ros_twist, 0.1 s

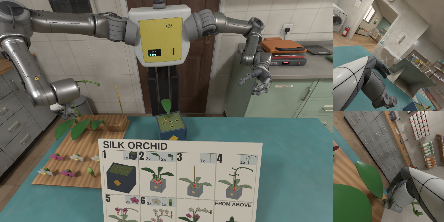R 401 -455 110, -44 8 -89, -19 -98 0, 9, tips 16 32 134, 16 69 135, 7 47 80, -11 44 72. L 423 352 200, 34 -90 -26, -93 -35 0, 61, tips 12 -12 134, 25 -90 135, 6 -89 135, -11 -44 71. Base. Camera 1025 -40 593, -78 4 -63, 8 100 -5

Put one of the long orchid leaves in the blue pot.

right_twist: {linear: {x: -0.045, y: -0.011, z: -0.039}, angular: {x: 0.02, y: 0.00, z: 0.03}}
right_gripper: {position: 0.010}
right_thumb: {thumb_x: 0.000, thumb_y: 0.000, thumb_z: 0.000}
right_index: {index_x: 0.000, index_y: 0.000, index_z: 0.000}
right_middle: {middle_x: 0.000, middle_y: 0.000, middle_z: 0.000}
right_ring: {ring_x: 0.000, ring_y: 0.000, ring_z: 0.000}
left_twist: {linear: {x: -0.003, y: -0.003, z: 0.002}, angular: {x: 0.00, y: 0.00, z: 0.00}}
left_gripper: {position: 0.061}
left_thumb: {thumb_x: 0.000, thumb_y: 0.000, thumb_z: 0.000}
left_index: {index_x: 0.000, index_y: 0.000, index_z: 0.000}
left_middle: {middle_x: 0.000, middle_y: 0.000, middle_z: 0.000}
left_ring: {ring_x: 0.000, ring_y: 0.000, ring_z: 0.000}
cmd_vel: {linear: {x: 0.000, y: 0.000}, angular: {z: 0.00}}
